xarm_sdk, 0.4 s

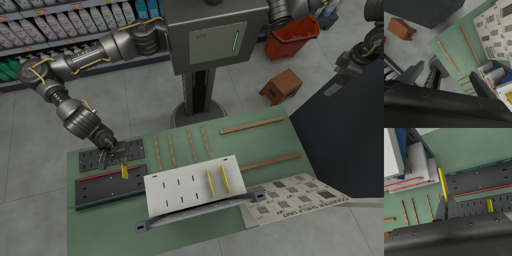R 445 -476 286, 33 5 -94, 0 -100 -5, 3. L 381 379 508, 0 0 -100, 71 -70 0, 110. Base. Camera 667 -220 1109, -35 8 -93, 23 97 -1
right.set_servo_cartesian([445.3, -475.9, 286.1, -176.8, -19.3, -1.1])
right.set_gripper_position(24)
left.set_servo_cartesian([380.8, 379.2, 507.9, 180.0, 0.0, 45.2])
left.set_gripper_position(850)
base.move(0.0, 0.0, 0.0)

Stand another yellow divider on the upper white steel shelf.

right.set_servo_cartesian([489.2, -421.6, 361.4, -175.5, -19.9, -1.5])
right.set_gripper_position(1)
left.set_servo_cartesian([381.0, 379.7, 507.7, 179.9, 0.1, 45.2])
base.move(0.0, -0.1, 0.0)
